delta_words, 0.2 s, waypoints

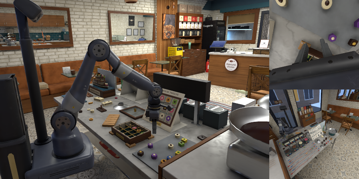R 93 481 937, 0 100 1, -14 1 -99, 36. Base. Camera 561, -1 26 97, 100 3 0

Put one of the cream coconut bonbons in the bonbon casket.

R right 40 down 2 near 37 tipaway 0 B500500500
